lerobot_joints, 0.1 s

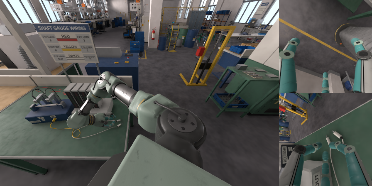R joints 87 22 -130 86 129 -123 40, 441 -322 56, -28 -71 -64, 24 60 -77, 24, tips 0 -20 147, 17 10 147, -17 10 147. L joints 125 65 -103 112 -115 127 -87, 399 356 358, 0 0 -100, 0 -100 0, 142, tips 0 82 147, 71 -41 147, -71 -41 147. Torso joints 456. Base. Head -60 40. Camera 69 -72 651, 38 -66 -64, -87 -50 0
{"right_j1.pos": 86.9, "right_j2.pos": 22.1, "right_j3.pos": -129.7, "right_j4.pos": 85.6, "right_j5.pos": 129.3, "right_j6.pos": -122.6, "right_j7.pos": 39.5, "right_grip.pos": 17, "right_thumb_x.pos": 0.0, "right_thumb_y.pos": -20.0, "right_thumb_z.pos": 146.8, "right_index_x.pos": 17.1, "right_index_y.pos": 10.2, "right_index_z.pos": 146.5, "right_middle_x.pos": -17.3, "right_middle_y.pos": 9.9, "right_middle_z.pos": 146.8, "left_j1.pos": 125.3, "left_j2.pos": 65.0, "left_j3.pos": -103.2, "left_j4.pos": 112.4, "left_j5.pos": -114.6, "left_j6.pos": 127.3, "left_j7.pos": -87.4, "left_grip.pos": 100, "left_thumb_x.pos": 0.0, "left_thumb_y.pos": 82.0, "left_thumb_z.pos": 146.6, "left_index_x.pos": 71.1, "left_index_y.pos": -41.0, "left_index_z.pos": 146.5, "left_middle_x.pos": -71.1, "left_middle_y.pos": -41.0, "left_middle_z.pos": 146.5, "t1.pos": 455.6, "forward.pos": 0.0, "left.pos": 0.0, "turn_left.pos": 0.0, "pan.pos": -59.9, "tilt.pos": 40.0}

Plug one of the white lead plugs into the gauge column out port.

{"right_j1.pos": 84.7, "right_j2.pos": 25.7, "right_j3.pos": -129.6, "right_j4.pos": 86.8, "right_j5.pos": 124.6, "right_j6.pos": -120.8, "right_j7.pos": 38.3, "right_grip.pos": 17, "right_thumb_x.pos": 0.0, "right_thumb_y.pos": -20.0, "right_thumb_z.pos": 146.8, "right_index_x.pos": 17.0, "right_index_y.pos": 10.3, "right_index_z.pos": 146.8, "right_middle_x.pos": -17.4, "right_middle_y.pos": 9.9, "right_middle_z.pos": 146.8, "left_j1.pos": 125.3, "left_j2.pos": 65.1, "left_j3.pos": -103.2, "left_j4.pos": 112.4, "left_j5.pos": -114.6, "left_j6.pos": 127.3, "left_j7.pos": -87.5, "left_grip.pos": 100, "left_thumb_x.pos": 0.0, "left_thumb_y.pos": 82.0, "left_thumb_z.pos": 146.6, "left_index_x.pos": 71.1, "left_index_y.pos": -41.1, "left_index_z.pos": 146.5, "left_middle_x.pos": -71.1, "left_middle_y.pos": -41.0, "left_middle_z.pos": 146.5, "t1.pos": 455.6, "forward.pos": -0.2, "left.pos": 0.0, "turn_left.pos": 0.0, "pan.pos": -59.9, "tilt.pos": 40.0}
